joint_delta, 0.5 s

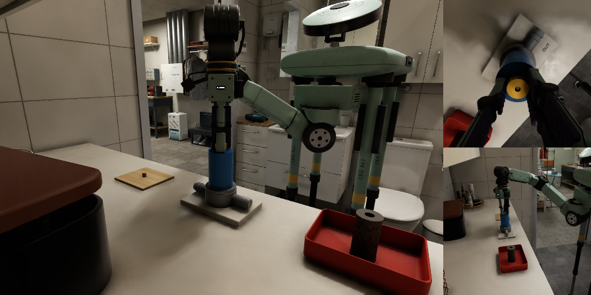R joints 54 119 -73 89 -60 105 91, 703 -17 164, 1 0 -100, -73 -68 -1, 25. Torso joints 601. Base. Camera 1092 362 297, -69 -67 -26, -70 72 0

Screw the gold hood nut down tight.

R500502498500500500506513 B500500500
